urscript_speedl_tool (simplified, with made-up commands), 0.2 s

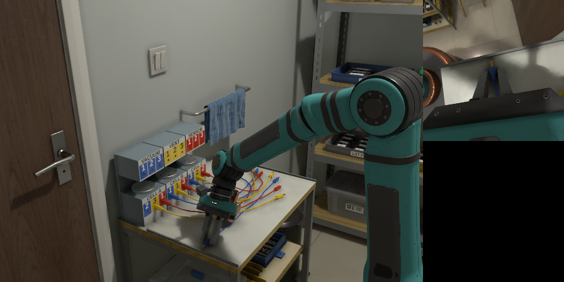R -27 752 1048, -29 85 -43, -83 0 55, 20. Base. Camera 769, -1 39 92, 100 2 0

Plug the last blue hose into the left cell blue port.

speedl(in_tool([-0.004, 0.000, -0.002, 0.00, 0.00, 0.00]), a=5)
rq_move(254)
set_base([0.000, 0.000, 0.00])
